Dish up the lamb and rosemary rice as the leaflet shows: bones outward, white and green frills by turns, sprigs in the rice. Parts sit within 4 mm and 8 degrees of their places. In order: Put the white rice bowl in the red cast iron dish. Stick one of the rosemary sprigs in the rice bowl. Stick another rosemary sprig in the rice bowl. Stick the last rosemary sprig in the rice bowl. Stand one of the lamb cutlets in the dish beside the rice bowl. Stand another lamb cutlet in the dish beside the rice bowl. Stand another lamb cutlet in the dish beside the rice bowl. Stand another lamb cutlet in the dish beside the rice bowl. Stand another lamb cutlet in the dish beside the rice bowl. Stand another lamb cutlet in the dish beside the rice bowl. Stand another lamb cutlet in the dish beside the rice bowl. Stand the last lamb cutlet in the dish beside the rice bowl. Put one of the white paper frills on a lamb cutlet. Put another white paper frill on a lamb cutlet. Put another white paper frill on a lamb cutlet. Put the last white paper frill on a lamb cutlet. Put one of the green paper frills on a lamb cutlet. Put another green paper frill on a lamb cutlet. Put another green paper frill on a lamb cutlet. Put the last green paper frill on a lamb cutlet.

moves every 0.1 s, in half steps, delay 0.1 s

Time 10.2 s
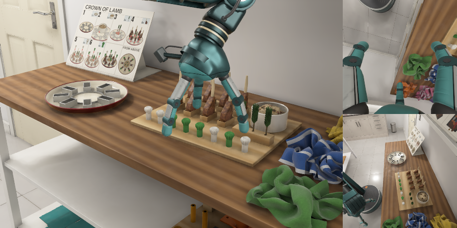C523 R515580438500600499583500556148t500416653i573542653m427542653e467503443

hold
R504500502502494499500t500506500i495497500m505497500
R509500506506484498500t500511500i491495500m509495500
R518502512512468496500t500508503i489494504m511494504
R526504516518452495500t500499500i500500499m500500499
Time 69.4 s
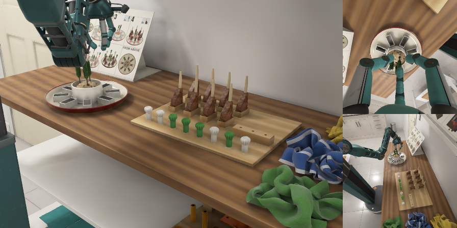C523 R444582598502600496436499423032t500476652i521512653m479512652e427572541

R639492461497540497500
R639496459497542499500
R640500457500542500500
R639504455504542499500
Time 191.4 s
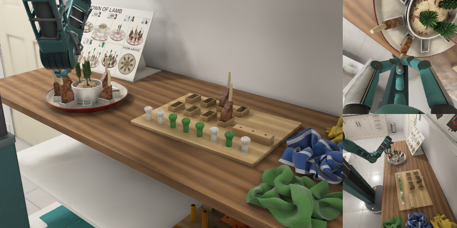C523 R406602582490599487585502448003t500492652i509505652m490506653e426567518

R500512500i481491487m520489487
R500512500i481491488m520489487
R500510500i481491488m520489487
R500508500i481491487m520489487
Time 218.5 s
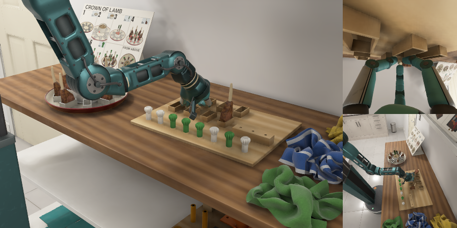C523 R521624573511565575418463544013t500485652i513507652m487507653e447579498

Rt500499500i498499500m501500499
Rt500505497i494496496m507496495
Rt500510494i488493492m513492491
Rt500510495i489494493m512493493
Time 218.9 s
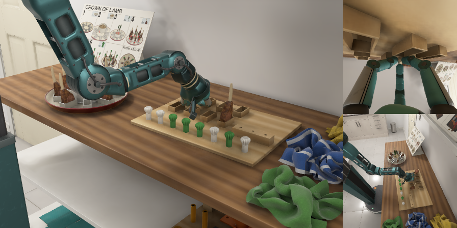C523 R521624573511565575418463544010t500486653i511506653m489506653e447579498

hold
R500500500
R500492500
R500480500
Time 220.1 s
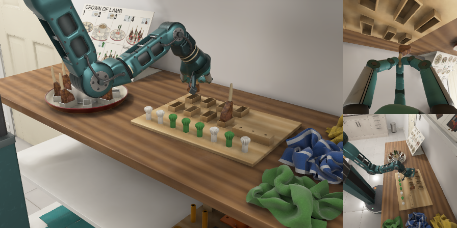C523 R521602573511565575418463544004t500488651i510506652m493504651e450578500

R500458500t500509496i489491493m506496496
R500468500t500508496i490492494m505497497
R500484500500500500500i490492493
Ri490492493
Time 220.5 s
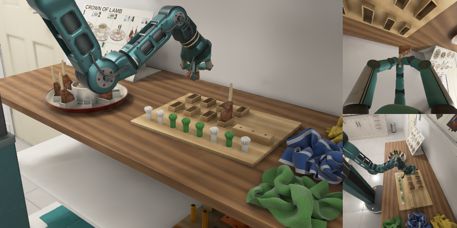C523 R521593573510565575418462544004t500488652i510506652m493504651e453577502

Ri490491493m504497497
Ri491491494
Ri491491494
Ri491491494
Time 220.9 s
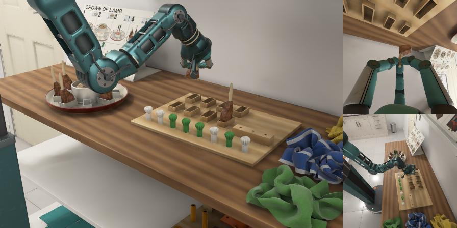C523 R521592573510565575418462544004t500488652i510506651m493504651e453577502

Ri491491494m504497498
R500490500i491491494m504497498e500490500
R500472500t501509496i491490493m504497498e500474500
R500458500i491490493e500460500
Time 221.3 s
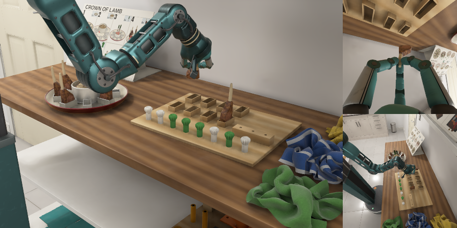C523 R521591573510565575418462544004t500488652i510506652m493504651e453576502

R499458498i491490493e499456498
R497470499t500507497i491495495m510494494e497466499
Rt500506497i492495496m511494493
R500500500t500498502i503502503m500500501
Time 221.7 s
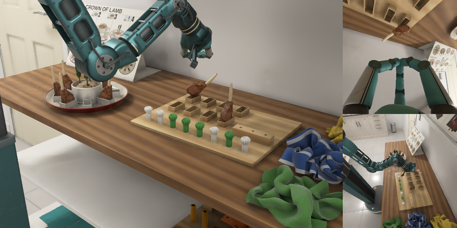C523 R521583573510565575418462544000t500492650i506504649m493504651e453568502

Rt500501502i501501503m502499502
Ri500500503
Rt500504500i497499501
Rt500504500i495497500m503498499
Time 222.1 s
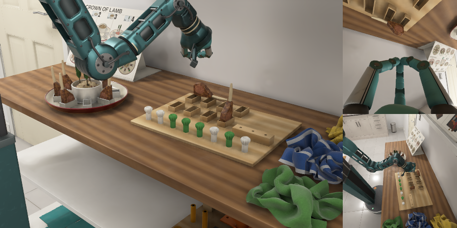C523 R521583573510565575418462544001t500491653i508505653m493504654e453568502

R500500500t500504498i495497497m507496496
R501502502504504505500t500500498i499500497m503498497
R502504506509512512500t500488499i510506499m492505499
R504506509516524524500t500481500i519511500m481511500
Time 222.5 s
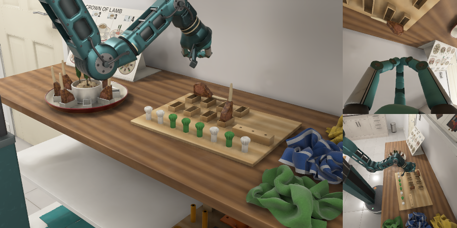C523 R521584573510564576420460545000t500491653i508504652m493504653e453568502

R505506513522534534500t500478501i519511501m479512500
R508510516525544544500t500485500
R509510518528550549500
R508512521528552556500
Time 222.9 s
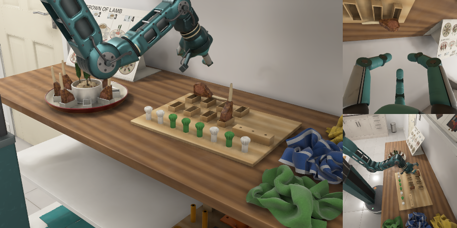C523 R523585576516555582447435554045t500469653i526515653m474515653e454567502

R506512521528554556500
R508512521524554557500
R508510521522554556500
R508508521520556557500
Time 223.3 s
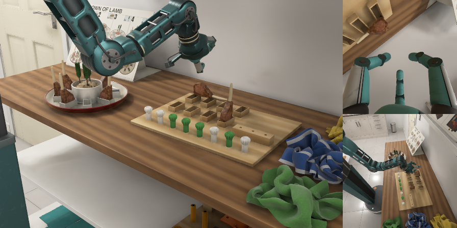C523 R524587581528548583498413550048t500467653i528516653m472516653e456566504

R508510521518556557500
R508508521516558558500
R507508519512556558500
R505508519509556557500
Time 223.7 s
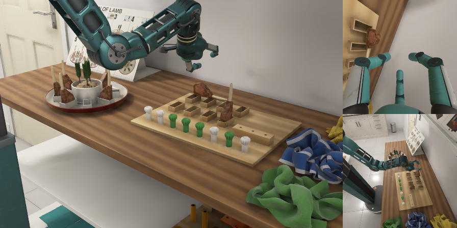C523 R526589585541552575549418529048t500467653i528516653m472516653e460563507

R507508519507558557500
R505506519505560556500
R506504517503560557500
R504504516500560556500
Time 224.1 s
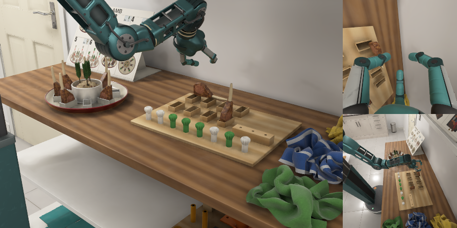C523 R528591588546566560583444498048t500467653i528516653m472516653e465559512

R504504516498562555500
R503502514497562553500
R503502514497564553500
R502502512496564551500
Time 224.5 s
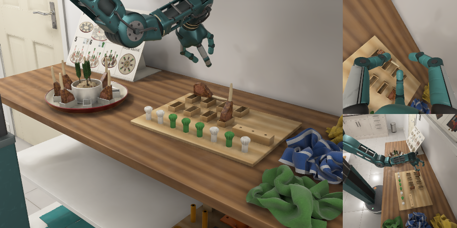C523 R528592590539583539589478459048t500467653i528516653m472516653e470552518

R502500512495566549500
R502500510496562546500
R499500509495558543500
R500500504496546534500
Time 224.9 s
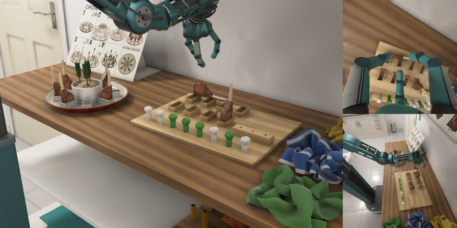C523 R528593593522595523565503424048t500467653i528516653m472516653e475544523

R500498504498532522500
R501500502500518511500
hold
hold
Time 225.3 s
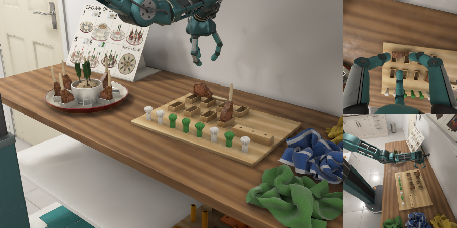C523 R528593593512598517547510412048t500467653i528516653m472516653e478540525

R500500500500500500500
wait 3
R499506498e500510500
R499520498e500524500
R500538500e500538500
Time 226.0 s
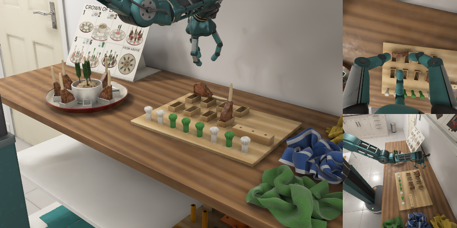C523 R528593593512598517547510412048t500467653i528516653m472516653e478540525

R501550502e500544500
R501554502e500546500
R500550500e500546500
R500546500e500544500
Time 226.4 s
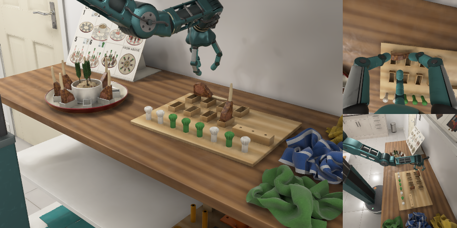C523 R528603593512598517547510412048t500467653i528516653m472516653e478549525

R499536498e500544500
R500522500e500536500
hold
hold
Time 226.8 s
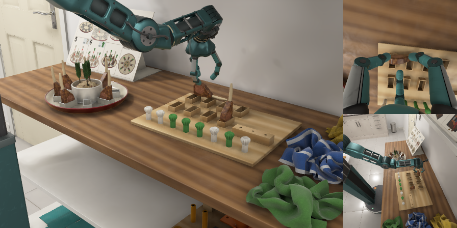C523 R528610593512598517547510412048t500467653i528516653m472516653e478557525

hold
hold
hold
R500504500
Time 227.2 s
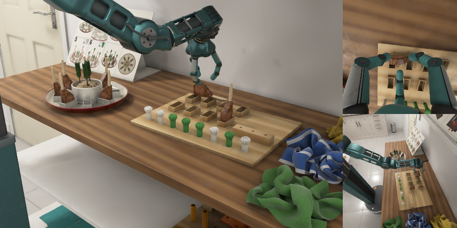C523 R528610593512598517547510412048t500467653i528516653m472516653e478558525

R498508501
R498512501497500499500
R498512501
R498512501
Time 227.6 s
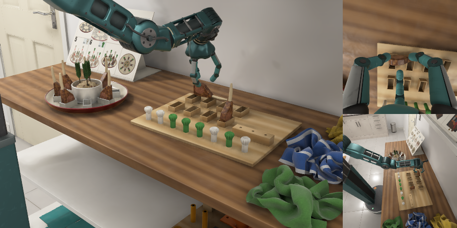C523 R527612593512598516547509412048t500467653i528516653m472516653e478558525

R500512500
R500512500
R500510500
R500512500
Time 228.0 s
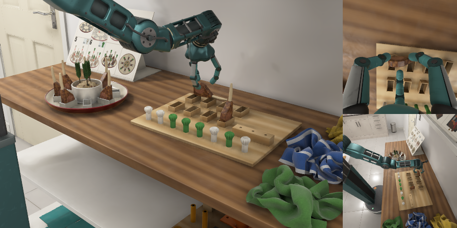C523 R527614593513598516547508412048t500467653i528516653m472516653e478558526

R500514500
R500512500
R500512500
R500512500
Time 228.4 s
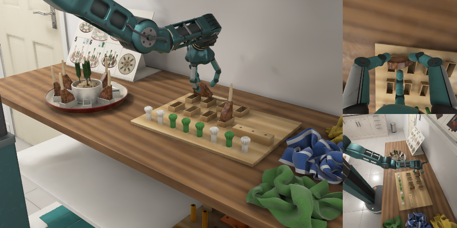C523 R527617593513598516547508412048t500467653i528516653m472516653e478558526

R500512500
R500512500
R500510500
hold
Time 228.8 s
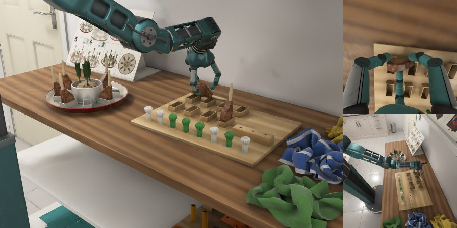C523 R527619593513598516547508412048t500467653i528516653m472516653e478557526

hold
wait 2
Rt500503500i497498500m503498500
R500498500t500505500i495497500m505497500
Rt500505500
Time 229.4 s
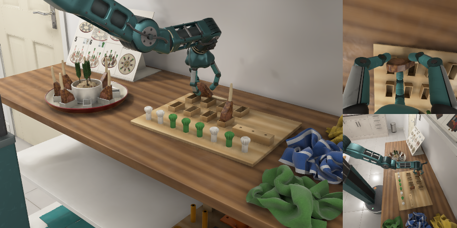C523 R527620593513598516547508412045t500469653i527515653m473516653e478557526

Rt500505500i495497500m505497500
Rt500505500i495497500m505497500
Rt500505500i495497500m505497500
Rt500505500i494497500m505497500
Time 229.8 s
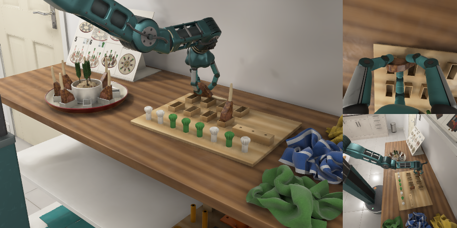C523 R527620593513598516547508412032t500475653i521512653m479512653e478557526

Rt500505500i494497500m501499500
Rt500506500i494496499
Rt500506500i493496499
Rt500506500i493496499
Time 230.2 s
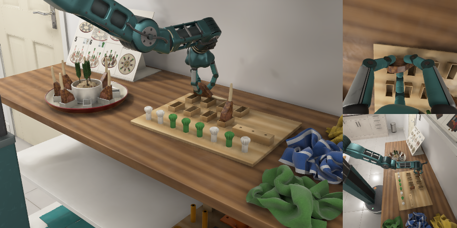C523 R527619593513598516547508412025t500480653i516509654m479512654e478557526

Rt500506499i498499499m502499499
Rt500507499
Rt500507499
Rt500502499i498499499
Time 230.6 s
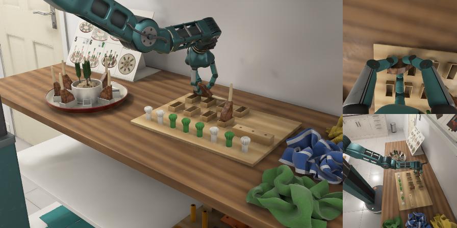C523 R527619593513598516547508412021t500486653i514508653m478513654e478557526

Rt500505497i492495496m510494496
Rt500509494i486492492m517491492
Rt500513493i483491490m521488489
Rm520489490
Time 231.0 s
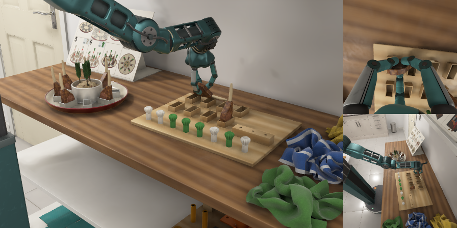C523 R527620593513598516547508412015t500489651i509505651m478513653e478557526

hold
hold
hold
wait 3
R499480498
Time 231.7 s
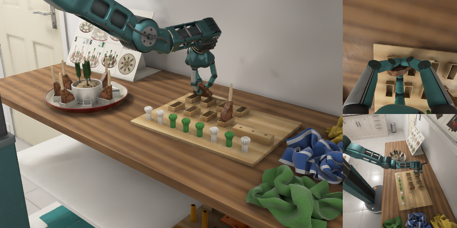C523 R527620593513598516547508412012t500491650i508504650m478513653e478557526

R499462498
R497448497498494501500
R493450494496486501500
R487462488497466503500
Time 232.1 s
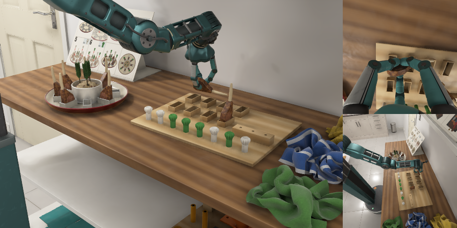C523 R527613593512598516548508413012t500492650i507504650m478513653e478558525

R479482480495446504500
R476498477496430501500
R474510478499420496500
R475516480503418490500
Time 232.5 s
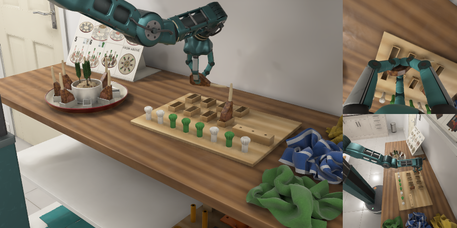C523 R523609589506598516574507434012t500492650i507504650m478513653e482552527

R478518483502418484500
R484516487503418480500
R487514490502418478500
R493512492502418478500
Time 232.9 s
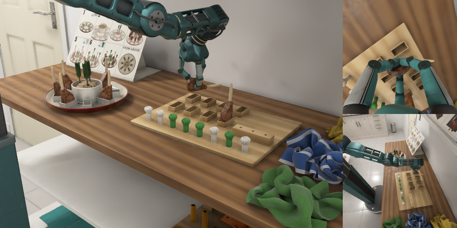C523 R519612586505598521599498486012t500492650i507504650m478513653e483547529

R493512492500418478500
R493508494500418478500
R493508494498418479500
R495506493495418482500
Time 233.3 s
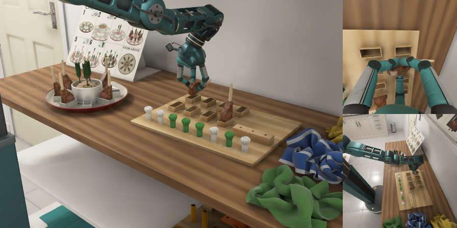C523 R518615584506596526589483542012t500492650i507504650m478513653e482544533

R495504491494418483500
R492502490491416487500
R489502489487418490500
R489494489484418493500
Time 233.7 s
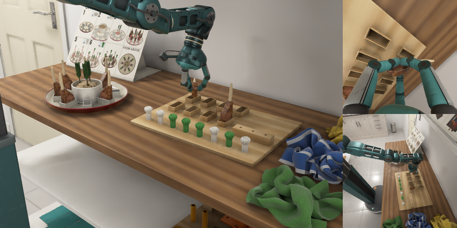C523 R517616583502597524548478585012t500492650i507504650m478513653e479544537

R488494485481418495500
R485492484478418498500
R482490481476420499500
R479488480473420502500
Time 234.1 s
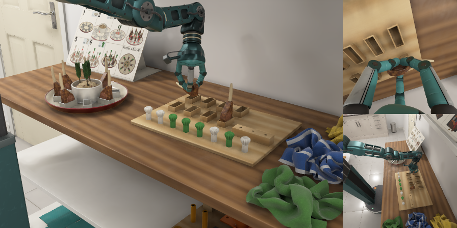C523 R514615579495599511493489599012t500492650i507504650m478513653e475544540

R479486478474420504500
R477480479476420505500
R474480476480422503500
R474490476490436502500
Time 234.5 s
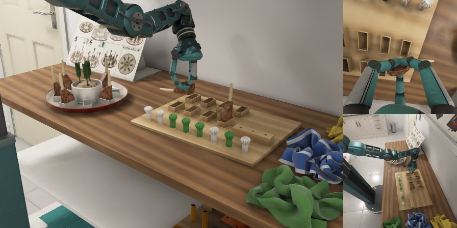C523 R510612575492599489440504580012t500492650i507504650m478513653e466552541

R479508478497450499500
R487526488502470499500
R494536496500486500500
R500526500
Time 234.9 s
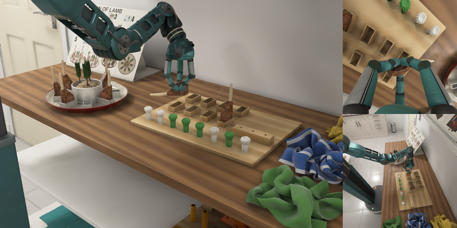C523 R506612571498598483416507553012t500492650i507504650m478513653e458566534

R500512500
hold
hold
hold
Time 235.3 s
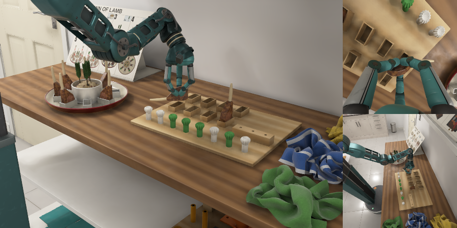C523 R506616571498598482415507552012t500492650i507504650m478513653e458566534

R500504500
R498510501
R498512501
R498512501
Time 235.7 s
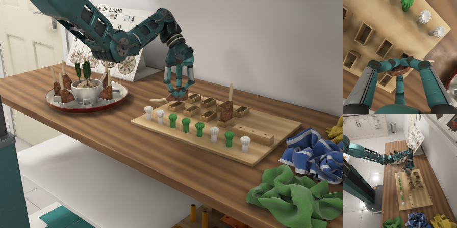C523 R506617571498598482415507552012t500492650i507504650m478513653e457567534

R498510501
R500512500
R500512500
R500512500
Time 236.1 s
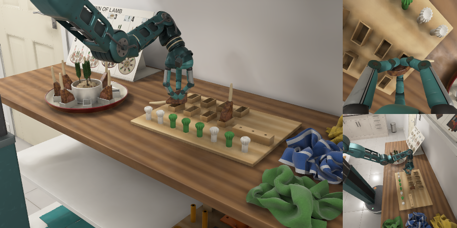C523 R505619571498598482415507552012t500492650i507504650m478513653e457567534

R500512500
R500500500
hold
hold
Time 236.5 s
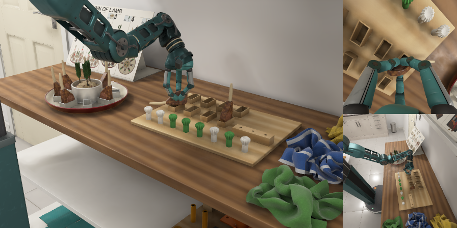C523 R505620571498599483415507552012t500492650i507504649m478513653e457567534

hold
R500500500
hold
Rt500506496i491495494m519489491
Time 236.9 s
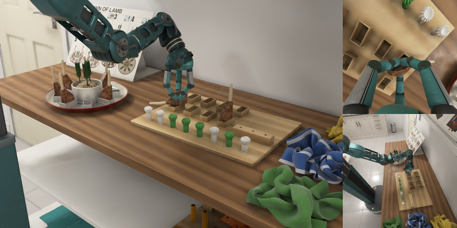C523 R506620571498598483415507552012t500492650i507504649m478513653e457567534

Rt500497500i500500499m511494495
Rt500484502i513508502m501500498
Rt500479502i519511503m495503499
Rt500478502i520512503
Ri514508502m495503500
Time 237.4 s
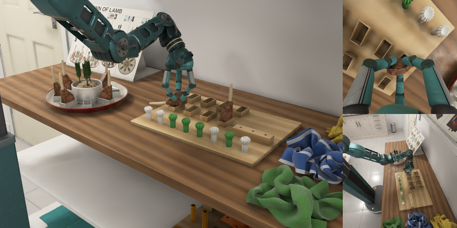C523 R506620571498598483415507552028t500479652i516509651m477513652e457567534

Rt500496500i505503500
Rt500501500
Ri499499500
hold
hold
